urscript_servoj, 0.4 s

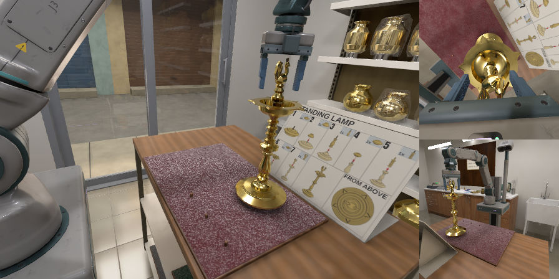R joints -7 32 -14 67 7 82 118, 641 -10 371, 0 0 -100, 84 -55 0, 78. Torso joints 548. Camera 197 -387 447, 49 77 -40, 85 -52 6
servoj([-0.1282, 0.5509, -0.2439, 1.1655, 0.1245, 1.4377, 2.0518])
rq_move(75)
set_torso([0.548])

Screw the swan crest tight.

servoj([-0.0137, 0.5468, -0.0500, 1.1580, 0.0225, 1.4420, 1.1013])
